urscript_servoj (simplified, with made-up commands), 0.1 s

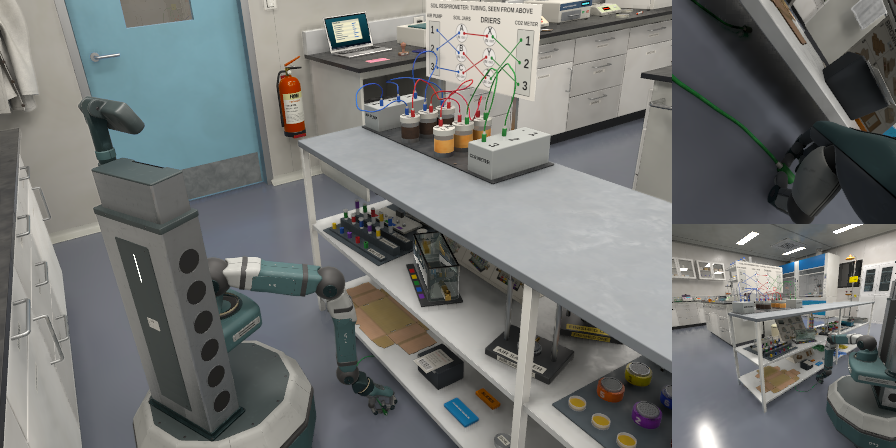R joints 49 95 86 -39 -17, 377 -363 -4, -11 -15 -98, 81 -58 0, 2, tips 18 34 106, 18 58 107, 6 44 65. Torso joints 143. Base. Camera -797 -1131 1437, 71 55 -44, 58 -81 -8
servoj([0.8613, 1.6604, 1.4988, -0.6868, -0.3014])
rq_move(250)
set_thumb([0.018, 0.034, 0.106])
set_index([0.018, 0.058, 0.107])
set_middle([0.006, 0.044, 0.065])
set_torso([0.143])
set_base([0.000, 0.000, 0.0000])

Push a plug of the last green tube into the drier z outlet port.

servoj([0.8620, 1.6586, 1.5026, -0.6853, -0.3035])
rq_move(255)
set_thumb([0.019, 0.043, 0.102])
set_index([0.020, 0.049, 0.103])
set_middle([0.006, 0.044, 0.064])
